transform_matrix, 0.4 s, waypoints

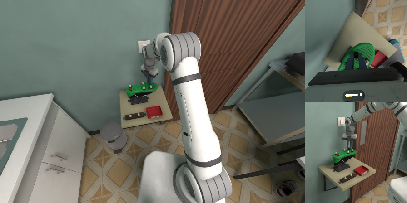R 625 278 159, 0 0 -100, -47 -88 0, 13. Camera -2 161 749, 60 9 -79, 15 -99 0
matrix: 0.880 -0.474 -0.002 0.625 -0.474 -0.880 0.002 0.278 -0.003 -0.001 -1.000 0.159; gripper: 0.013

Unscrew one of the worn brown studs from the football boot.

matrix: 0.915 0.404 -0.007 0.624 0.404 -0.915 -0.004 0.278 -0.008 0.001 -1.000 0.158; gripper: 0.007
